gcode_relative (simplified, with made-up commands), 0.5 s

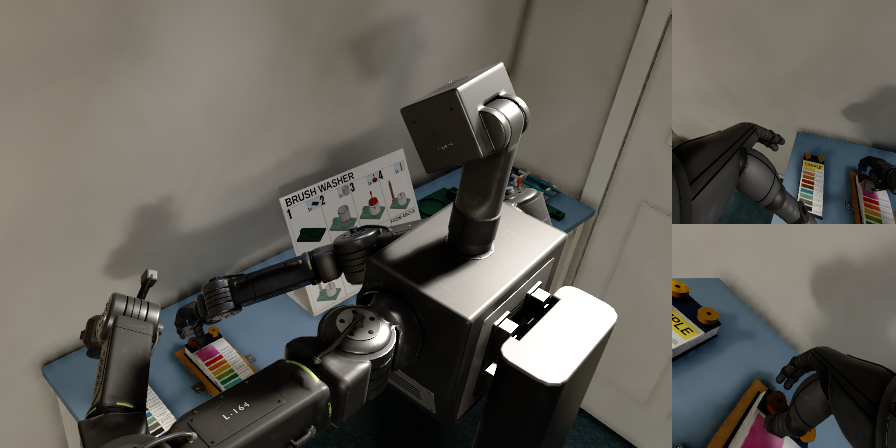R 607 68 58, 0 1 -100, 100 -7 0, 37, tips 11 12 104, 20 61 106, 5 62 105, -8 34 55, -18 33 50. L 462 304 331, 17 -56 -81, -84 -51 18, 81, tips 12 11 103, 20 -89 104, 5 -90 106, -8 -34 55, -18 -33 50. Base. Camera -281 721 1157, 51 -64 -58, -74 -66 8

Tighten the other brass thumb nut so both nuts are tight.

T1 G91 G1 X-2.5 Y-1.1 Z-1.4 A-0.1 B0.0 C4.4 S32.6
T1 M100 (thumb) 0.9 0.8 -0.2
T2 G91 G1 X-0.3 Y-0.1 Z0.2
